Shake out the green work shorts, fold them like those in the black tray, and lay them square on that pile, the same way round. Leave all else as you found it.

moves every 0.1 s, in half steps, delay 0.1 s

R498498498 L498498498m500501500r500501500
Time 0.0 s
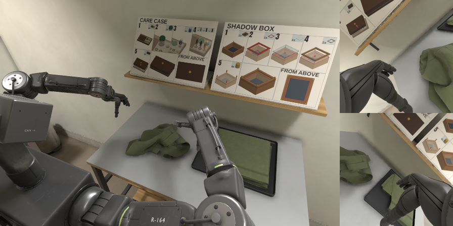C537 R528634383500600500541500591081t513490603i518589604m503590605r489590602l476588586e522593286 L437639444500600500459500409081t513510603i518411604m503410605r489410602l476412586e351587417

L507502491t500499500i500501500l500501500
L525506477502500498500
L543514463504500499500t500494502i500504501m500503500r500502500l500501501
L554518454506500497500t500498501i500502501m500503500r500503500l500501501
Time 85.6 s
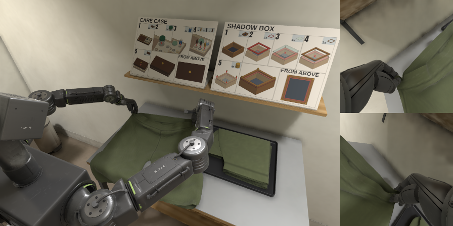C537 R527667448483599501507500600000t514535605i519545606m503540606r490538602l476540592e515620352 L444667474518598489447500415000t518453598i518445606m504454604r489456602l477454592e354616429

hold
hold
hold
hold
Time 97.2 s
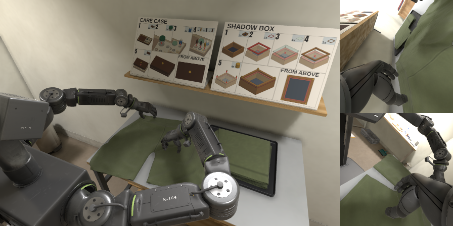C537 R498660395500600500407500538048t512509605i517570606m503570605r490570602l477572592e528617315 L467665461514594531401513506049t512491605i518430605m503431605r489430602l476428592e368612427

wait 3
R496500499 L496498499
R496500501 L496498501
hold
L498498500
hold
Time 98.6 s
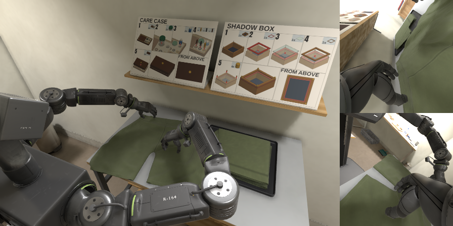C537 R498661395500600500408500538048t512509605i517570606m503570605r490570602l477572592e528617315 L466665462514594531401513506049t512491605i518430605m503431605r489430602l476428592e368612427

R483498504 L480498501 B502496497
R477500507500498500500 L473500503500498500500 B503494496
R473498507 L466498502 B503493495
R469498508500496500500 L461498503500496500500 B504492493
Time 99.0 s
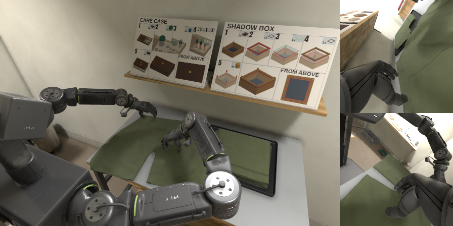C537 R498660395500600500407500538048t512509605i517570606m503570605r490570602l477572592e531617316 L467665462514594531401513506049t512491605i518430605m503431605r489430602l476428592e368611428

R465498510 L457500505 B504491492
R461498509500496500500 L453498506500496500500e464492501 B505490492
R458500511500496500500 L449500508500496500500e460492501 B505489491
R454500512502496500500 L445498507500496500500e456492500 B506488491
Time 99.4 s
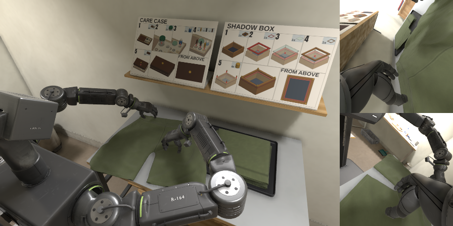C537 R498660395500600499408500538048t512509605i517570606m503570605r490570602l477572592e535617316 L468665461514594531401513506049t512491605i518430605m503431605r489430602l476428592e369610429

R452498514502496500500 L441500507500494500500e454494500 B506487490
R450498514500494500500 L436498508e446492497 B506487489
R446498515500494500500e491488535 L433498508500494500500e444494497 B507486488
R442498515500494500500e491486539 L429498507500494500500 B507485488
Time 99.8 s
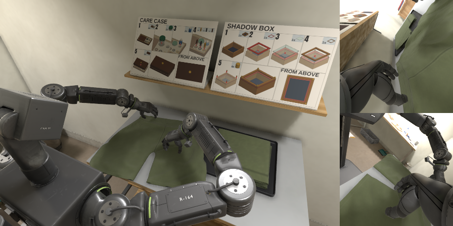C537 R499660394500600500408500538048t512509605i517570606m503570605r490570602l477572592e540616317 L468665461515594532401513507049t512491605i518430605m503431605r489430602l476428592e370608430

R441500517500494500500 L428498509500494502500 B507485488
R441500517500494500500 L428500509500494502500 B507485488
R439498516502494500500 L424498509500494502500 B508484487
R437498516502494500500 L424500511498494500500 B508484487
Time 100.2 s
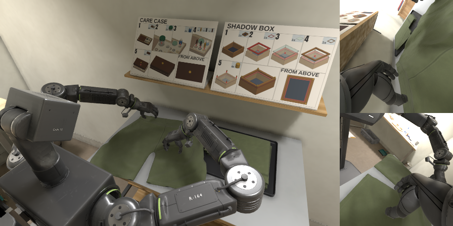C537 R499661394500600499408501538048t512509605i517570606m503570605r490570602l477572592e546614318 L468665461514594532401513507049t512491605i518430605m503431605r489430602l476428592e370608430

R437498516500494500500 L424500511500494500500 B508484487
R437498516500494500500e486490547 L424500511500494500500 B507484487
R437498518500494500500e484488546 L422498510500494500500e437504486 B507484487
R439500516502494502500e484488546 L424498509500494500500 B507484487
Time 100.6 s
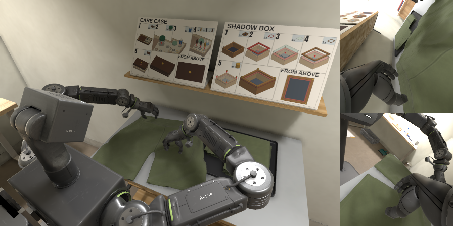C537 R499660394501600499408501539048t512509605i517570606m503570605r490570602l477572592e551612320 L469665461515594531401513507049t512491605i518430605m503431605r489430602l476428592e370609430

R439500516502494502500 L426498509500494500500 B508484487
R441500517500494500500 L428500509500494502500 B507484488
R444498515500494500500 L430500509500494502500 B507485488
R444498515500494500500 L432498510500494500500 B507486488
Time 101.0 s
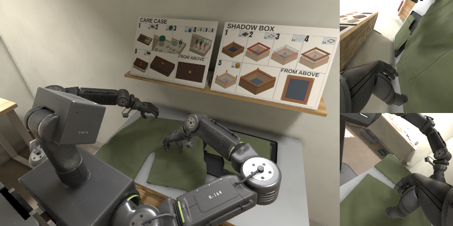C537 R500661394500600499408500539048t512509605i517570606m503570605r490570602l477572592e556610322 L469665461515594531401513507049t512491605i518430605m503431605r489430602l476428592e371611428

R446498513502494500500 L434498508500494500500 B507487489
R450500514 L438498508498494500500 B506487490
R454500512500496500500 L443498507 B505488490
R456498511500496500500 L447498505500496500500 B505489491
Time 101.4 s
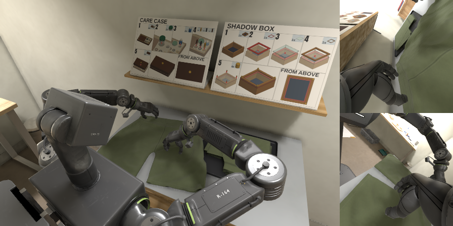C537 R500660394500600500408500539048t512509605i517570606m503570605r490570602l477572592e560610323 L469665461515594531401513507049t512491605i518430605m503431605r489430602l476428592e371614425

R461498509500496500500e484492532 L451498506500496500500 B505490492
R462498511500496500500e484492530 L455500506500496500500 B505490493
R466500510500496500500e484492528 L459500505500496502500 B504492493
R473500507 L465498504 B503493494
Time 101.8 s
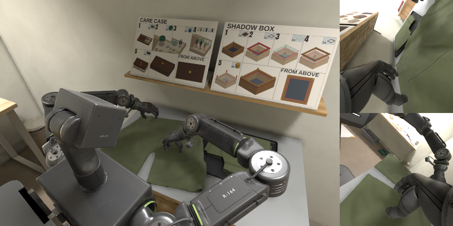C537 R500660394501600499408501539048t512509605i517570606m503570605r490570602l477572592e562608325 L469665460515594531401514507049t512491605i518430605m503431605r489430602l476428592e371616423

R475498505 L469498502 B503494495
R479498503502498500500 L476498501500498500500 B503495496
R486498502 L482498500 B502496497
R490500501 L488498500500498500500
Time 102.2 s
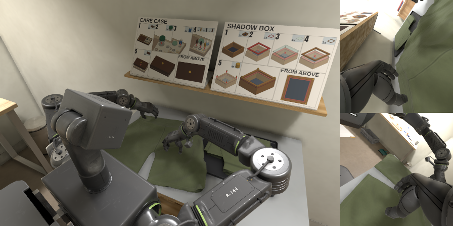C537 R499660394501600500408501539048t512509605i517570606m503570605r490570602l477572592e563608326 L469665460515594531401513507049t512491605i518430605m503431605r489430602l476428592e372618421

L492498499 B500499499
R496498498
hold
hold
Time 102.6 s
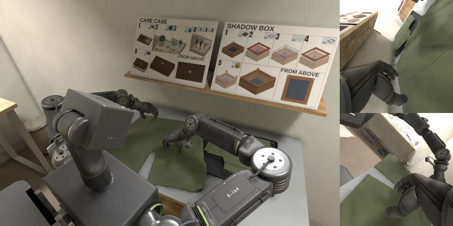C537 R499660394500600500408500539048t512509605i517570606m503570605r490570602l477572592e563608326 L468665460514594531401513507049t512491605i518430605m503431605r489430602l476428592e371618421

hold
hold
R516504488500498500500t500499500 L517510496500502500500
R533508478500496500500i500501500m500501500r500501500 L535522496500504502500t500499500
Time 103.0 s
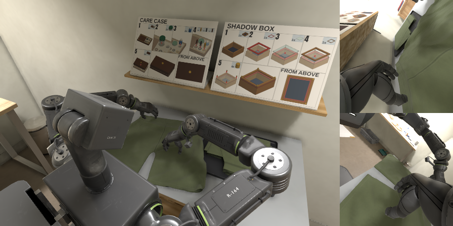C537 R499660393500600500408500538048t512509605i517570606m503570605r490570602l477572592e563608326 L469665461515594531401513507049t512491605i518430605m503431605r489430602l476428592e372618421

R550514470500494500500 L553534497499506504500
R559516467500492500500t500499500r500501500l500501500 L563538498501506504500i500501500m500501500l500501500
R561520465500492500500 L571540499501508504500
R559522463500490500500m500501500r500501500e522522452 L576540502501508504500t500499500r500501500
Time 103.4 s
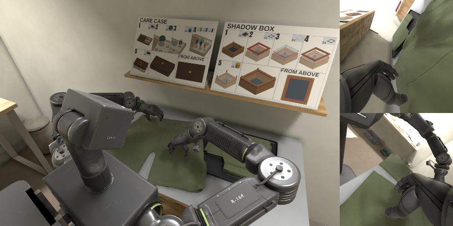C537 R508663389500600500406500535050t512508605i517570606m503570605r490571602l477573592e567612319 L478671461513594530401511510047t512490605i518431605m503431605r489430602l477429592e381617426

R559526463500492500500e517522458 L584536503499508504500
R557528465500492500500e515520460 L592530506499508504500
R555530467 L598524508499508504500
R552532468t500499500i500501500l500501500 L603520513500508502500
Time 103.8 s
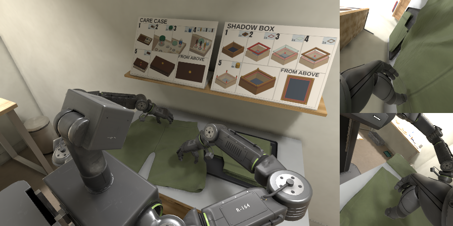C537 R518668383500600500405500531050t512508605i517570606m503571605r490572602l477573592e570616311 L493677462512595529401508515046t512490605i518431605m503431605r489431602l477429592e397617432

R548534470 L605518515500508502500e615518517
R544534471 L602516519498508502500e618524511
R538534475l500501499 L598512519498508502500
R533532478m500501500r500501500 L594508520498508502500
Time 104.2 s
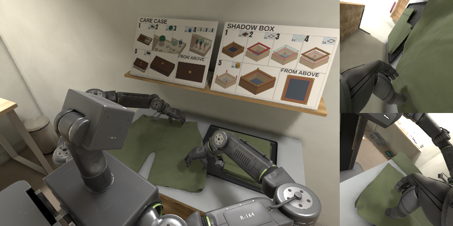C537 R525674379500600500405500530051t512507605i517571606m503571605r490572602l477574592e572619305 L510681465511596527402506519046t512490605i518431605m503431605r489431602l477429592e416620434

R526530483l500502499 L586506519500506502500
R522528485 L580504520500506502500
R516524488l499503499 L572500521
R511522489 L564498520500504500500
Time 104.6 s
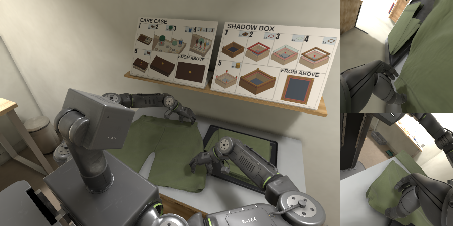C537 R530679376500600500405500530052t512507605i517571606m503572605r490572602l477573592e572622301 L524682468511596526403505523046t512490605i518431605m503431605r489431602l477429592e432626431

R507516493 L543498513
R502508496 L522498505500502500500
hold
hold
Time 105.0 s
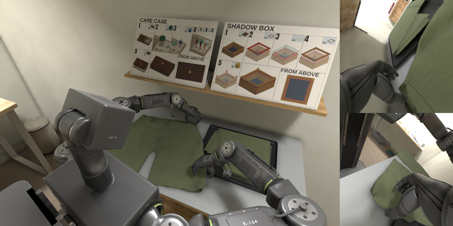C537 R531681375500600500405500530052t512507605i517571606m503572605r490572602l477573592e573623301 L530682470511596525403505524046t512490605i518431605m503431605r489431602l477429592e440628429

hold
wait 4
L499498496
hold
hold
